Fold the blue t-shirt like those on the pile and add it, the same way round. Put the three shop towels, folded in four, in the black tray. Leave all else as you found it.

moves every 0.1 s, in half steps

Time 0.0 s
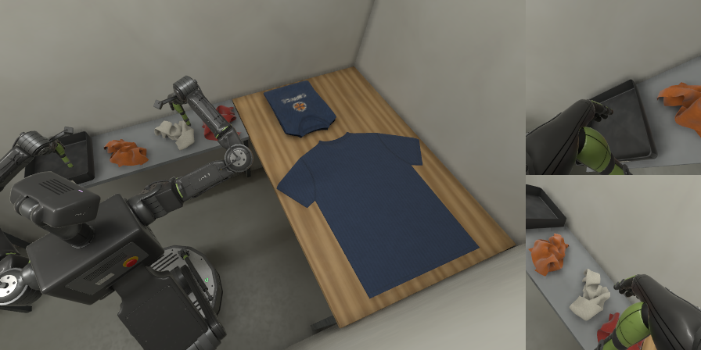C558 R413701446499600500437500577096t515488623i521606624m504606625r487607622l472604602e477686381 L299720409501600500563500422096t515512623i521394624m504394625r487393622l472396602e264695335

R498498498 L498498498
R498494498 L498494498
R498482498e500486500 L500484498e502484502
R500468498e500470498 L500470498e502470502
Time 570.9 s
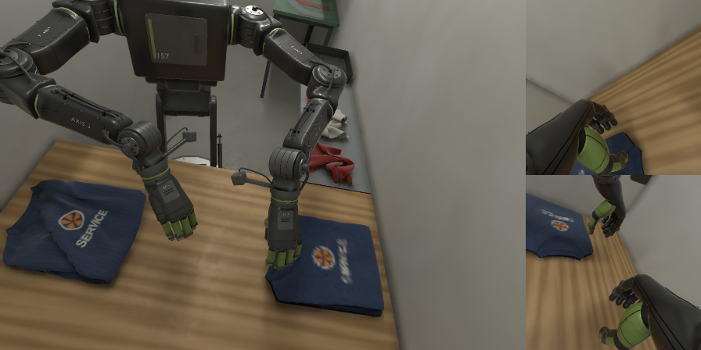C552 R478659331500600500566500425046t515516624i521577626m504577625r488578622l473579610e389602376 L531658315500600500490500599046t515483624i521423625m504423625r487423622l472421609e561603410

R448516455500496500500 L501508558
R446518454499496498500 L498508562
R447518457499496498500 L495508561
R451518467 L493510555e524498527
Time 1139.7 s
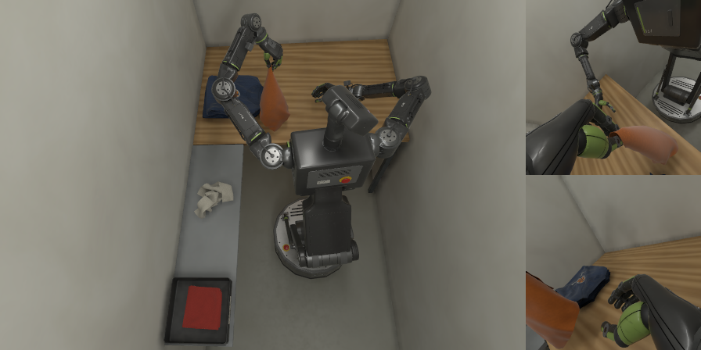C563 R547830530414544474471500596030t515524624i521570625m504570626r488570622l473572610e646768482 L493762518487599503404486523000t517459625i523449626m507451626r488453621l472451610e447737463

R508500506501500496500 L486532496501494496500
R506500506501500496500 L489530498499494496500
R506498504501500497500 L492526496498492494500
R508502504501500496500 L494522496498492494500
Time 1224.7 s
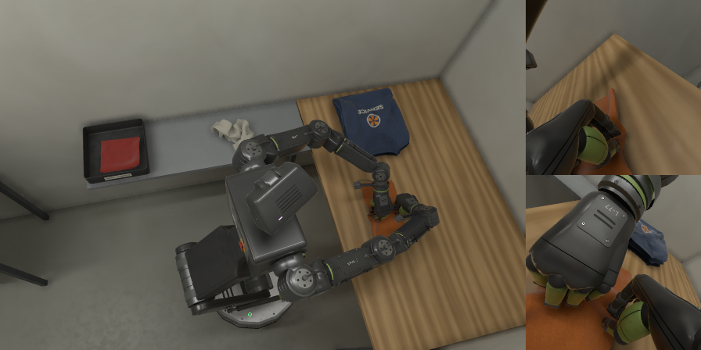C564 R660866388500600500482500598000t517530624i521546624m506545624r487547622l472549610e609797324 L634865380500600499472501596000t511462623i519448625m502448625r487453621l472451610e565800438

Rt502535485 Lt508467484
hold
Li498520491m504511495
hold
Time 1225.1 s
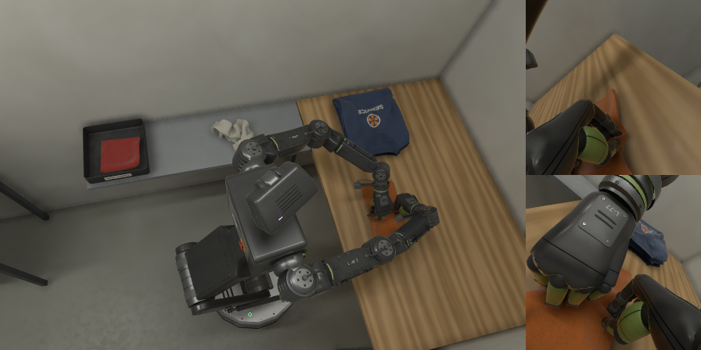C564 R660866388500600500482500598000t518531624i521546624m506545624r487547622l472549610e609797324 L634865380501600500472501596000t512462623i521449626m505448626r487453621l472451610e565800438

R496504498
Rt502535485 Lm499513494
L494506503
hold
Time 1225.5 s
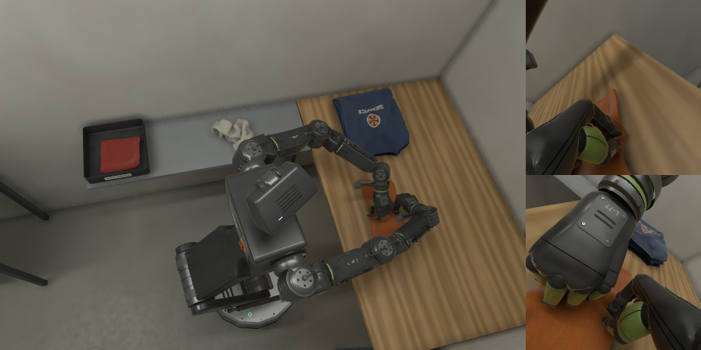C564 R660865388500600500482500598000t518531624i521547624m506545624r487547622l472549610e609797324 L634865380500600499472501596000t511463623i521450626m504449626r487453621l472451610e565800438

Lt508466484
hold
L496508502
Lt508465483i498520490
hold
L496506502
Lm502513493
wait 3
R496496496 L494500503
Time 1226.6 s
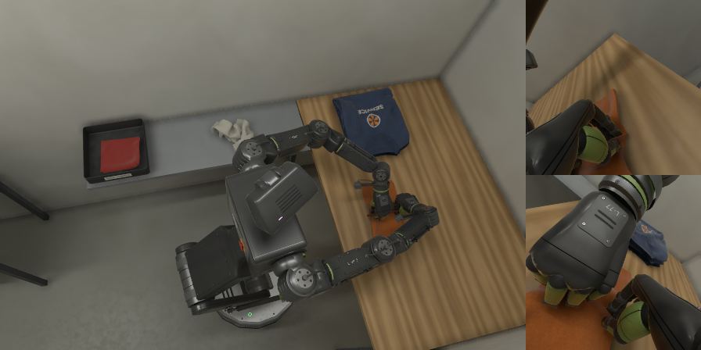C564 R660865388500600500482500598000t518531624i521547625m506545624r487547622l472549610e609797324 L634865380500600499472501596000t512462624i521449626m504448626r487453621l472451610e565800438

R496488496 L494492503
R498478496 L496482502
R498466496 L496472500
R495458494 L494464501
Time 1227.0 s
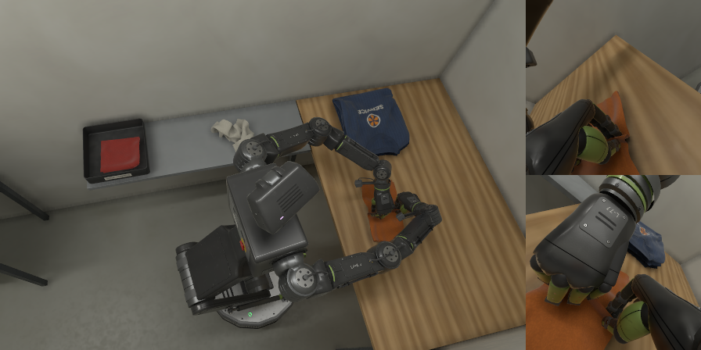C564 R660862388500600500482500598000t518532624i521547625m506545624r487547622l472549610e611795318 L634862381500600500472500596000t512462624i521450625m504448627r487454621l472451610e565798439

R495456494 L494460499
R496456496500502500500 L494458499
R496456496 L494460499
R494456497 L494460501
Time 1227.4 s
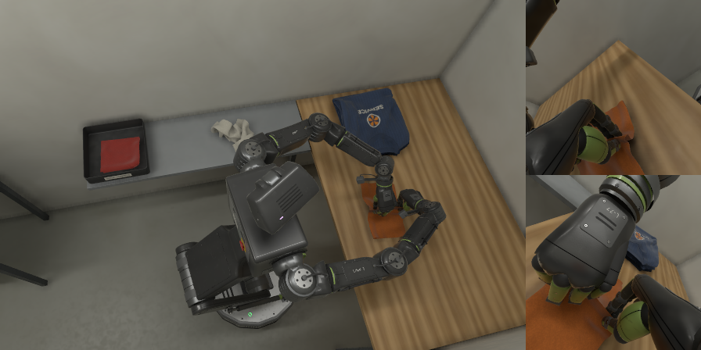C564 R659853388500600500483500599000t518532624i521547625m506545624r487547622l472549610e614791313 L633852381500600500472500596000t512462624i521450625m504448627r487453621l472451610e565794442

R494456497 L494458499
R494454497 L494458499e503474506
R494454497 L492458499
R492456499 L492458499
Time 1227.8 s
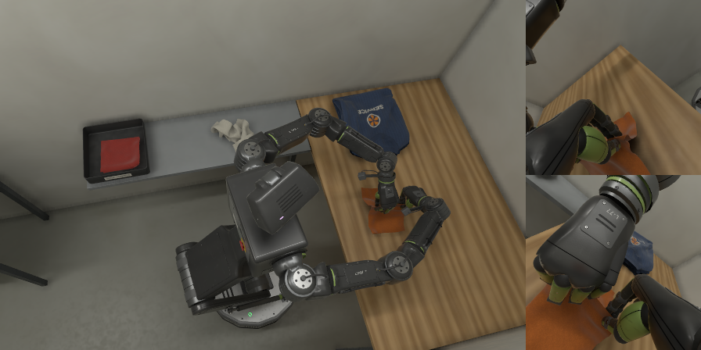C564 R658844387500600500483500599000t518532624i521547625m506545624r487547622l472549610e616786308 L632844381500600500472500596000t512462624i521450625m504448627r487454621l472451610e564789444

R492458499e503472492 L492458497
R492458497 L492458499
R490458497 L490460499
R490458497 L490460497
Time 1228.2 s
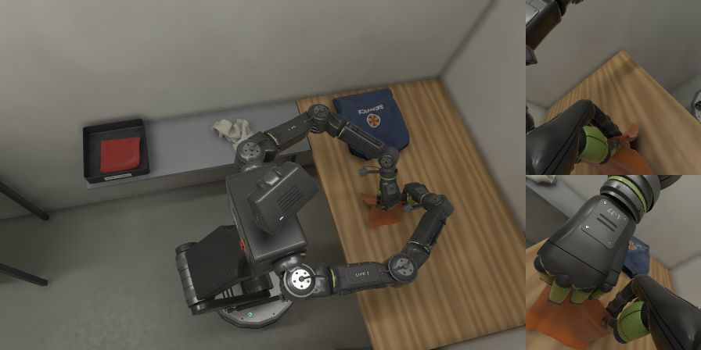C564 R656835387500600500483500599000t518532624i521547625m506545624r487547622l472549610e617781305 L631835381500600500472500596000t512462624i521450625m504448627r487454621l472451610e564785445

R490458497 L490460497
R488460497 L490460497500502500500
R488460497 L488460497e498476504
R486460495 L484462497r501503499
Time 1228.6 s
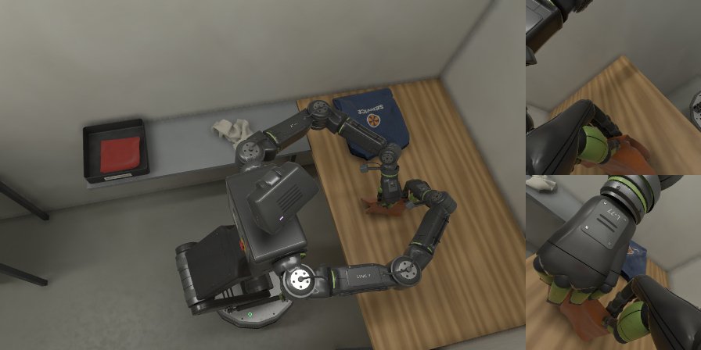C564 R654827386500600500483500599000t518532624i521547625m506545624r487547622l472549610e617777303 L629827380500600500473500596000t512462624i521450625m504448627r487454621l472451610e563780447

R484460495 L484462497
R484462495 L482462496
R483462493500502500500 L484460495
R481462494 L482462496
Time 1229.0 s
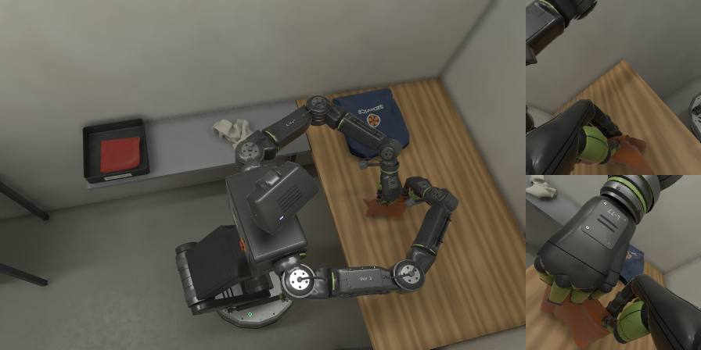C564 R651820386500600500484500599000t518532624i521547625m506545624r487547622l472549610e617772299 L626820379500600500473500596000t512462624i521450625m504448627r488454621l472451610e562776448

R479462494 L480464496
R479462494e499478490 L477462494
R479462494e497474488 L477464494500502500500
R479466494 L480466496
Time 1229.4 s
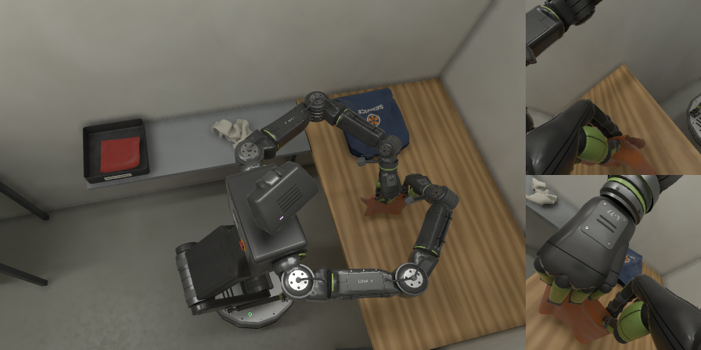C564 R647811384500600500484500599000t518532624i521547625m506545624r487547622l472549610e617767296 L621812378500600500474500597000t512462624i521450625m504448627r488454621l472451610e561772450

R481470494 L480470496
R484474495500502500500 L484474495e496480502
R488480497 L488482497e496484502
L492490499e500496500
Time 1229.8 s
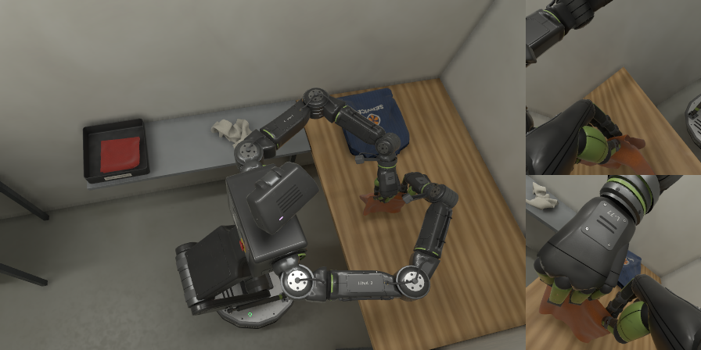C564 R644807383500600500485500599000t518532624i521547625m506545624r487547622l472549610e617764293 L619807378500600500474500597000t512462624i521450625m504448627r488454621l472451610e559769451

hold
L498498500
hold
hold
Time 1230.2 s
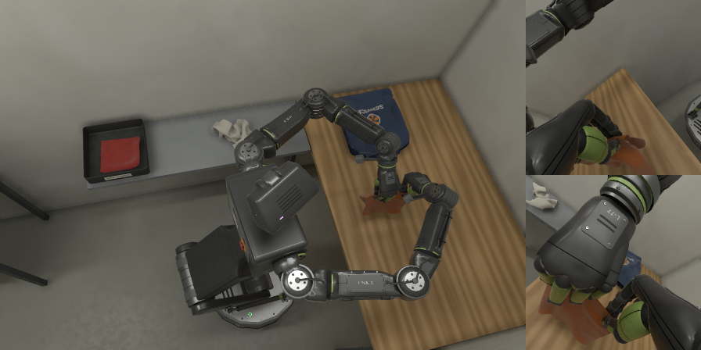C564 R644807384500600500485500599000t518532624i521547625m506545624r487547622l472549610e617764293 L619807378500600500474500597000t512462624i521450625m504448627r488454621l472451610e559769451

hold
hold
hold
hold
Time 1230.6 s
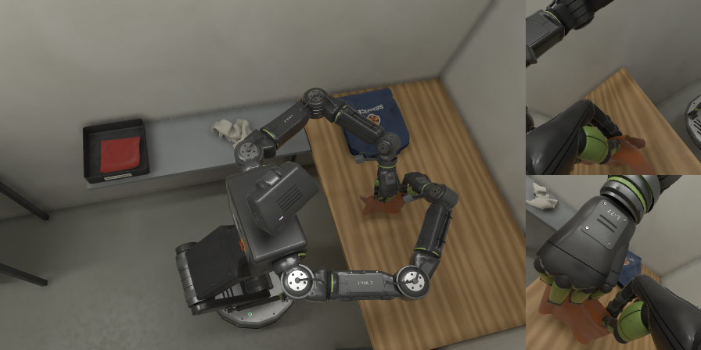C564 R644807384500600500485500599000t518532624i521547625m506545624r487547622l472549610e617764293 L619807378500600500474500597000t512462624i521450625m504448627r488454621l472451610e559769451

hold
hold
hold
hold
hold
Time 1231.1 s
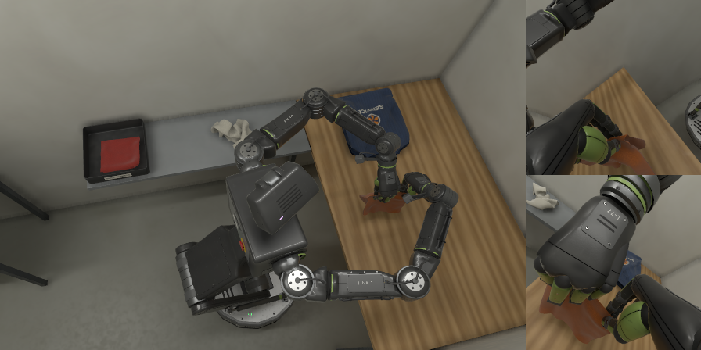C564 R644807384500600500485500599000t518532624i521547625m506545624r487547622l472549610e617764293 L619807378500600500474500597000t512462624i521450625m504448627r488454621l472451610e559769451

B497501504
B491503513
B483506526
B474510538
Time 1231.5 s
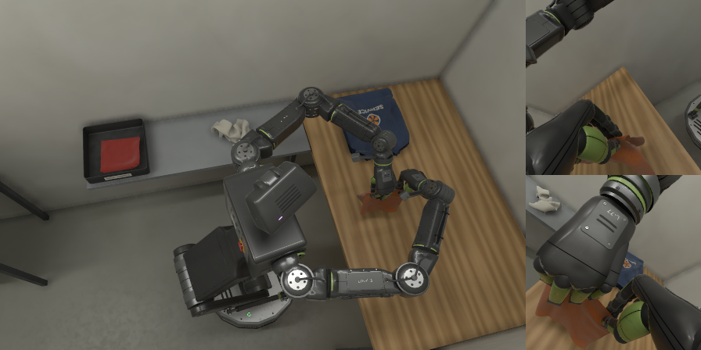C564 R640808388499600500481500598000t518532624i521547625m506545624r487547622l472549610e615764297 L614808381499600500470500596000t512462624i521450625m504448627r488454621l472451610e551769453

B466512549
B460514558
B455515566
B451516572
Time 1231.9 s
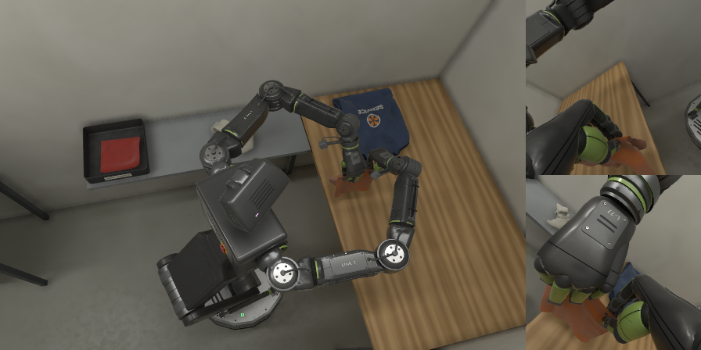C564 R611807409500600500465500594000t518532624i521548625m506545624r487547622l472549610e603764314 L587807398500600500455500589000t512462624i521450625m504448627r488454621l472451610e514769458

B448516576
B446516577
B447516577
B449516575
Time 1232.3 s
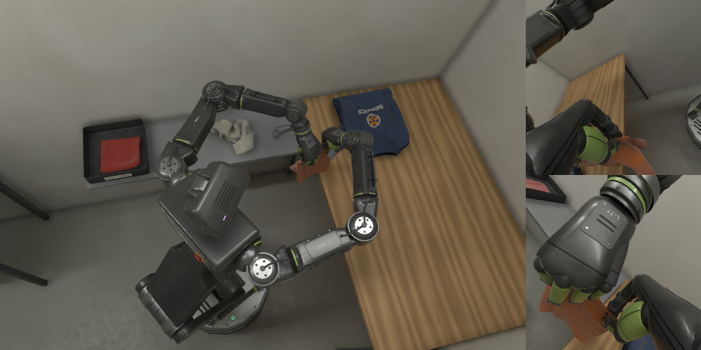C564 R570807428500600500444500583000t518532624i521548625m506545624r487547622l472549610e584764334 L549807412500600500436500576000t511462624i521450625m504448627r488454621l472451610e465769453

B452516571
B456515564
B462513555
B469510546
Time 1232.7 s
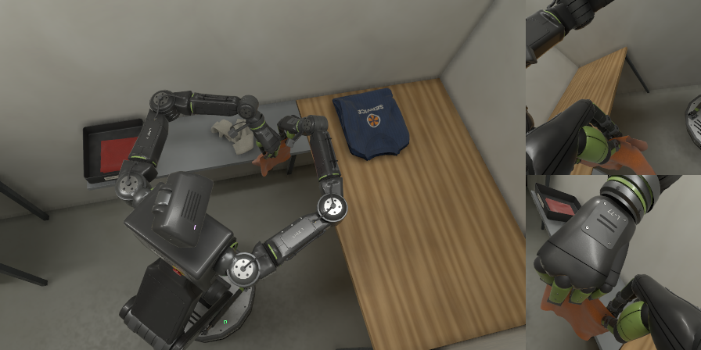C564 R531807437500600500429500571000t519532624i521548625m506545624r487547622l472549610e563764348 L514807417500600500422501562000t511462624i521450625m504448627r488454621l472451610e424769441

B476508535
B484506523
B493503511
R502498500 B498503506
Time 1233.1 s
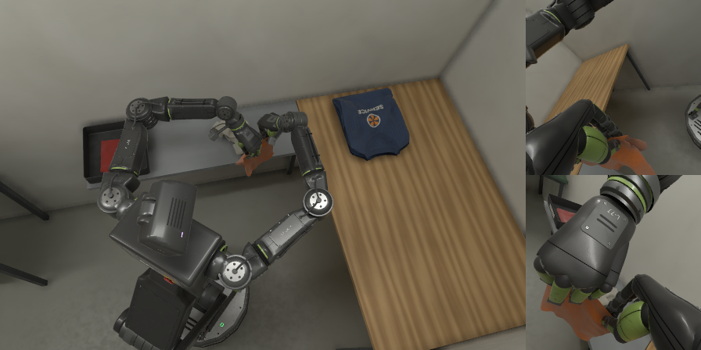C564 R516807438500600500424500565000t519532624i521548625m506545624r487547622l472549610e555764352 L501807417500600500417500556000t511462624i521450625m504448627r488454621l472451610e409769434

B500506511
B499512522
B497519533
B495525543
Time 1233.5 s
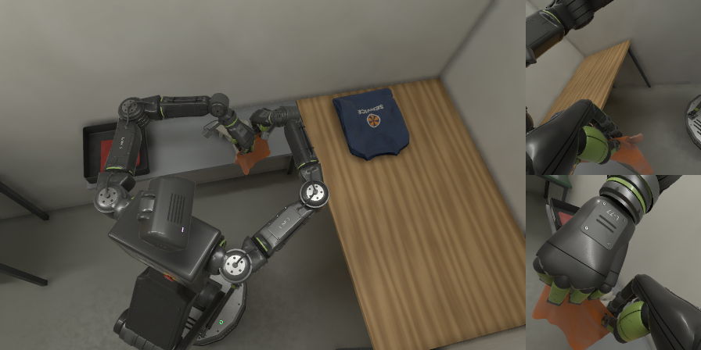C564 R510807443499600500421499562000t519532624i521548625m506545624r487547622l472549610e549764360 L495807421499600500415500553000t511462624i521450625m504448627r488454621l472451610e397769434

B494529552
B493533559
B492537565
B492540571
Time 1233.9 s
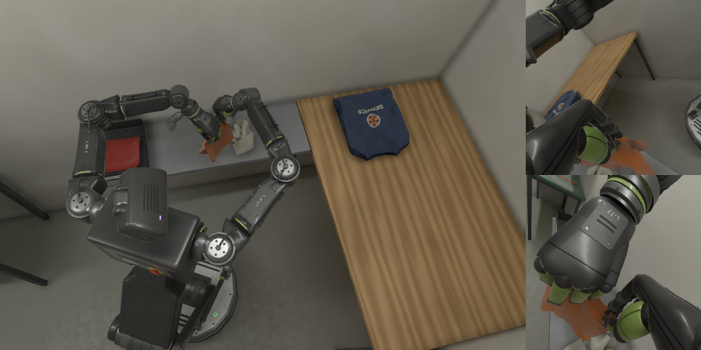C564 R469807457500600500411500546000t519533624i521548625m506545624r487547622l472549610e526764382 L459807433500600500407500536000t511462624i521450625m504448627r488454621l472451610e365769428

B491542576
B490544579
B490545580
B490545580
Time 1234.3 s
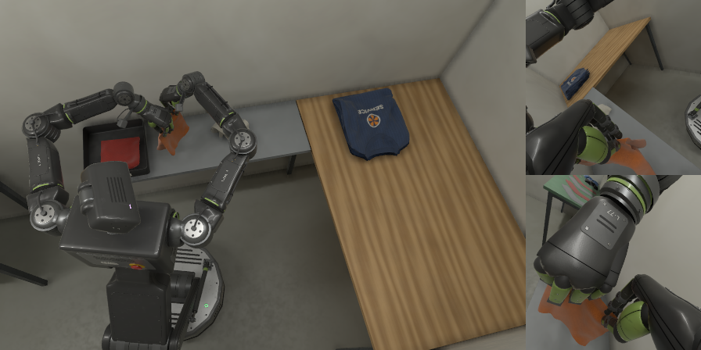C564 R418807465500600500403500524000t519533624i521548625m506545624r487547622l472549610e491764405 L413807439500600500401500513000t511462624i521450625m504448627r488454621l472451610e323769412

B490544579
B491543577
B492540573
B492537567
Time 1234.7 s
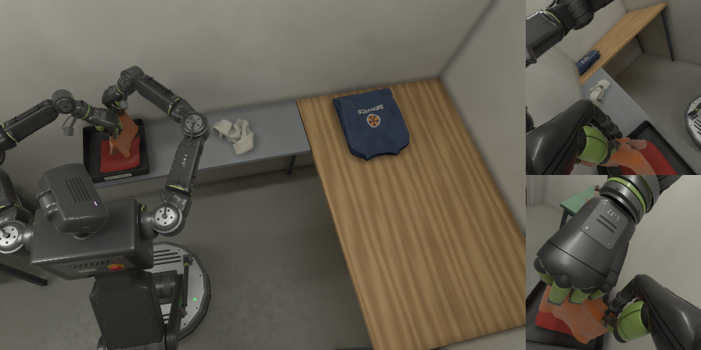C564 R366807460500600500400500501000t519533624i521548625m506545624r487547622l472549610e452764419 L368807434500600500401500490000t511462624i521450625m504448627r488454621l472451610e287769387

B493534560
B494530553
B495525545
B496520535
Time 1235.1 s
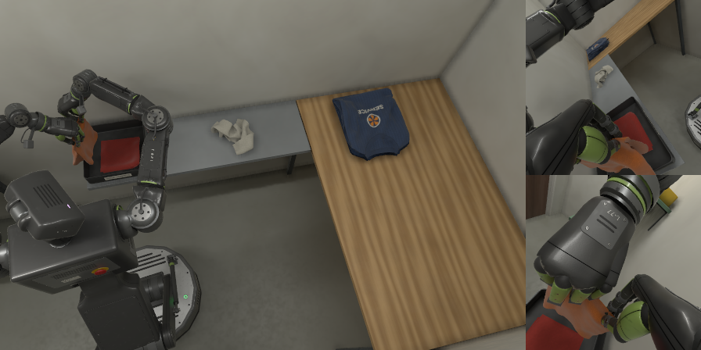C564 R332807449500600500401500484000t519533624i521548625m506545624r487547622l472549610e423764423 L338807424501600500404501474000t511462624i521450625m504448627r488454621l472451610e265769365

B498514525
B499508515
hold
hold
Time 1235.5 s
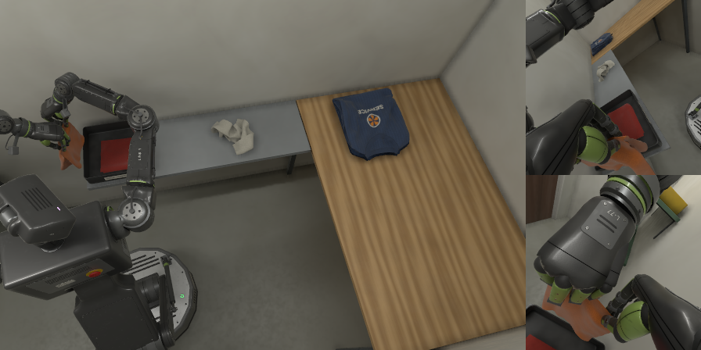C564 R321807445500600500402500479000t520533624i521548625m506545624r487547622l472549610e414764423 L329807420500600500405500469000t511462624i521450625m504448627r488454621l472451610e259769357

hold
hold
hold
hold
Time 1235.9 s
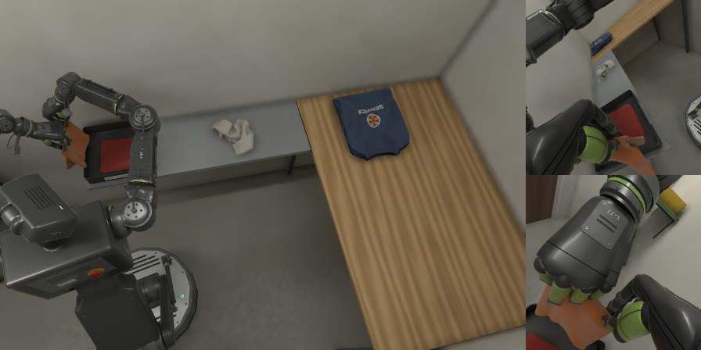C564 R322807445500600500402500479000t520533624i521548625m506545624r487547622l472549610e414764423 L329807420500600500405500469000t511462624i521450625m504448627r488454621l472451610e259769357

hold
hold
hold
hold
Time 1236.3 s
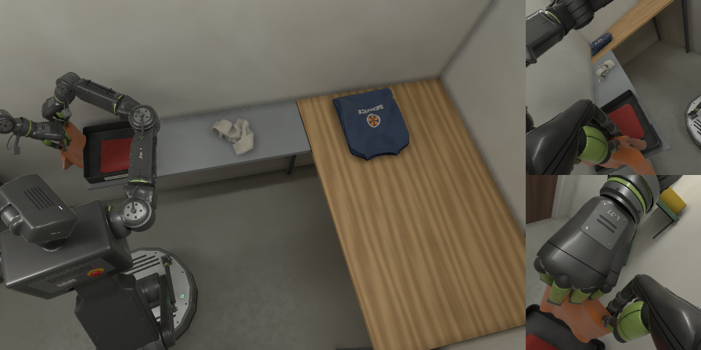C564 R322807445500600500402500479000t520533624i521548625m506545624r487547622l472549610e414764423 L329807420500600500405500469000t511462624i521450625m504448627r488454621l472451610e259769357

hold
hold
hold
hold
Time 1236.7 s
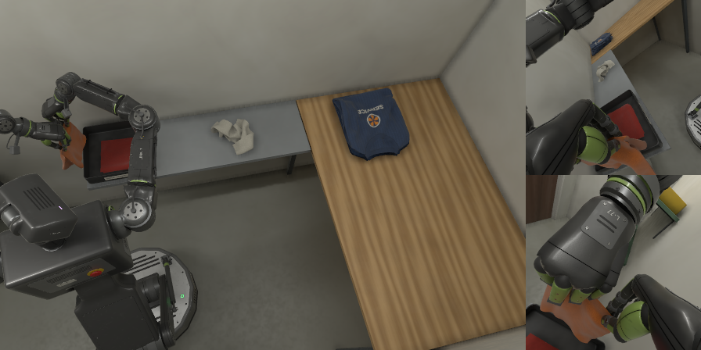C564 R322807445500600500402500479000t520533624i521548625m506545624r487547622l472549610e414764423 L329807420500600500405500469000t511462624i521450625m504448627r488454621l472451610e259769357

hold
hold
hold
hold
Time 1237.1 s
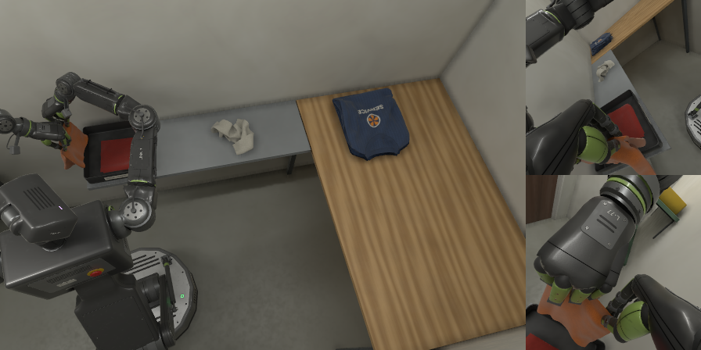C564 R322807445500600500402500479000t520533624i521548625m506545624r487547622l472549610e414764423 L329807420500600500405500469000t511462624i521450625m504448627r488454621l472451610e259769357

hold
hold
hold
hold
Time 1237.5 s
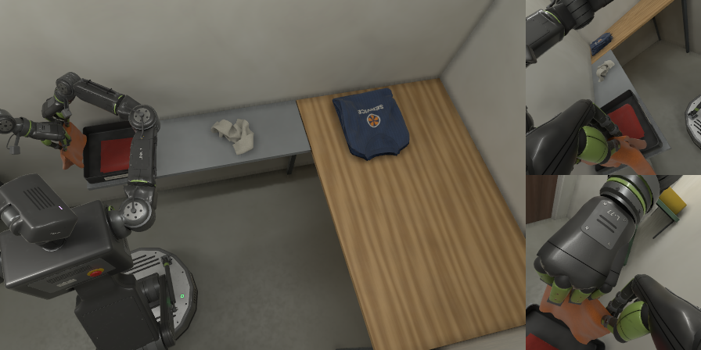C564 R322807445500600500402500479000t520533624i521548625m506545624r487547622l472549610e414764423 L329807420500600500405500469000t511462624i521450625m504448627r488454621l472451610e259769357

hold
hold
R494500501 L494500499
R486502505500502500500 L484502501500502500500
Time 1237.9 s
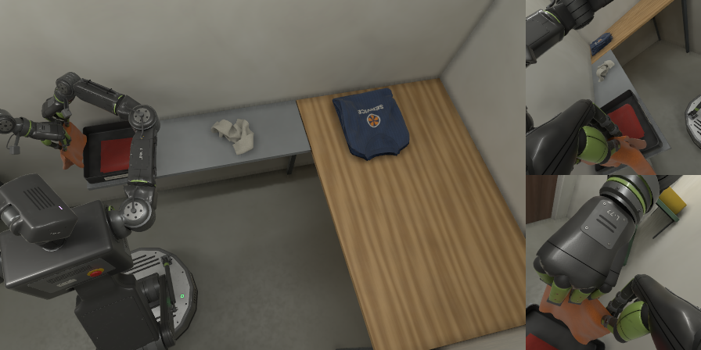C564 R322807446500600500402500479000t520533624i521548625m506545624r487547622l472549610e413764423 L329807420500600500405500469000t511462624i521450625m504448627r488454621l472451610e259769357

R479504508 L474504504
R473506510500502500500 L470506505500504500500
R473510512502504500500 L470510503500504500500
R475512512502504500500 L472514503500504500500
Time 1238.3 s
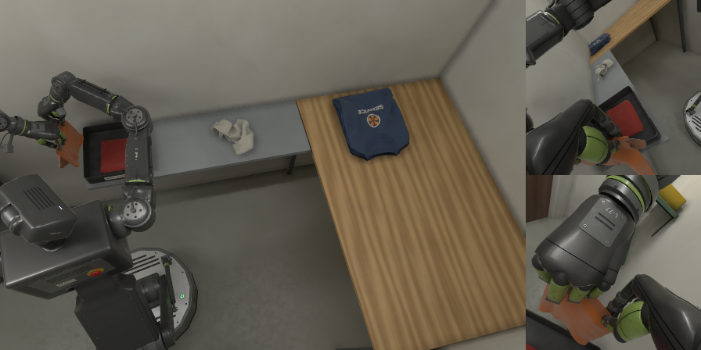C564 R317809448500600499402500481000t520533624i521548625m506545624r487547622l472549610e407766423 L324809422500600500404500471000t511462624i521450625m504448627r487454621l472451610e258771356

R483514510502504500500 L478516502500504500500
R491516507500504500500 L486518499500504500500
R498520504 L496520496
R502524502 L502524496
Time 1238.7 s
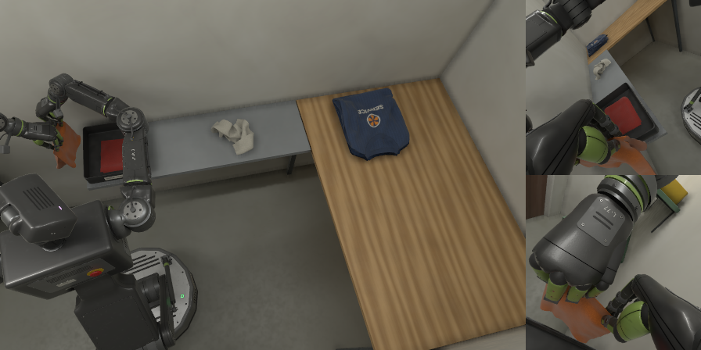C564 R313812449501600499401500484000t520533624i521548625m506545624r487547622l472549610e403768422 L319812423501600500403501474000t511462624i521450625m504448627r487453622l472451610e257774355

R504530502 L504530496
R506534503 L504536496
R508534503 L506536495e502510504
R508534503e504514502 L506536495e500512502
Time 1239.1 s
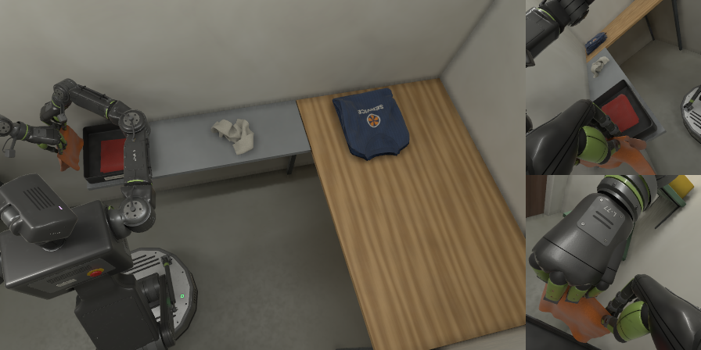C564 R313820449500600499401500484000t520533624i521548625m506545624r487547622l472549610e404772423 L320820423501600500403501474000t511462624i521450625m504448627r487453622l472451610e257777355

R508530503 L508532495
R508524503 L510528497
R514522503 L512524497
R518518504 L518518498
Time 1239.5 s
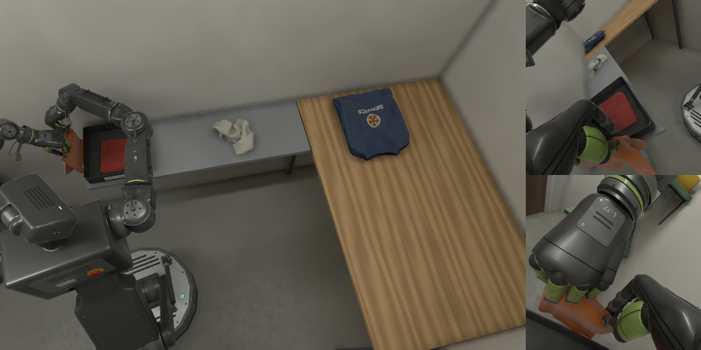C564 R315827450500600499401500484000t520533624i521548625m506545624r487547622l472549610e406774423 L321827423501600500403501474000t511462624i521450625m504448627r487453622l472451610e258780356

R527514506 L526516500
R533512507 L530514501500500502500
R537510509 L534512503
R537510509 L538512503
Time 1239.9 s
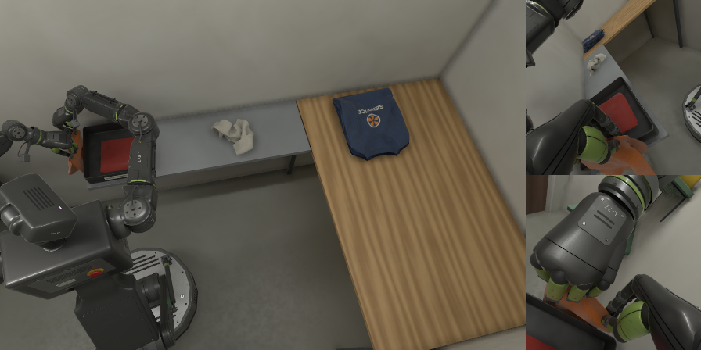C564 R321830451500600499401500484000t520533624i521548625m506545624r487547622l472549610e411776424 L327830425500600500403500474000t511462624i521450625m504448627r487453622l472451610e261782359

R537510509 L536512503
R535510507 L534512503
R535508507 L532512501
R533508507502500500500e524500500 L532510501e520498516
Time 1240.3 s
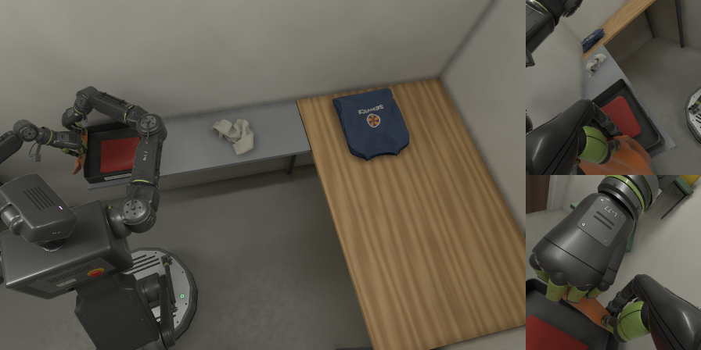C564 R328833452500600499401500484000t520533624i521548625m506545624r487547622l472549610e417778424 L334833426500600500403500474000t511462624i521450625m504448627r487453622l472451610e265783362

R533508507 L532510501
R533508507 L532508501
R533508507 L532510501
R533508507 L532510501
